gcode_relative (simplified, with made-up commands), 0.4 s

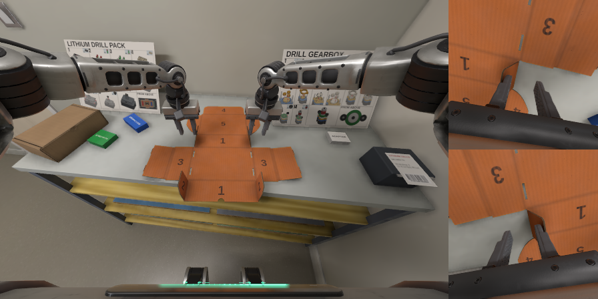R 535 -125 928, 0 3 -100, 2 100 3, 40. L 538 138 928, 0 -3 -100, 1 100 -3, 40. Base. Head 0 50. Camera 117 0 1320, 64 0 -77, 0 -100 0

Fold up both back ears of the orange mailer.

T1 G91 G1 X-0.2 Y38.9 Z-42.8 A0.3 B0.0 C0.1 S40.0
T2 G91 G1 X-0.4 Y-38.9 Z-42.5 A0.0 B0.0 C0.0 S40.0
